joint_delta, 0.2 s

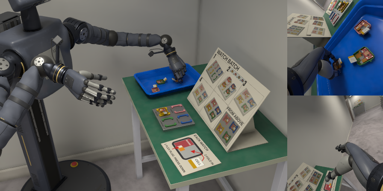R joints 59 52 -34 141 33 -89 128, 514 -168 394, 66 65 -38, 72 -70 5, 96, tips 15 -12 123, 21 106 124, 4 106 125, -13 107 122, -28 104 102. L joints -9 61 16 83 88 -62 -68, 461 559 18, 17 18 -97, -73 69 0, 20, tips 15 -22 124, 15 -70 126, 6 -44 71, -10 -40 63, -21 -39 57. Torso joints 667. Base. Camera 1053 -898 933, -41 73 -54, 88 47 -4

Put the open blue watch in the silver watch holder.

R498502501501500501501500 L481519524535496501562485t501484496i501516496m500500498r500500498l501499498 B500500500
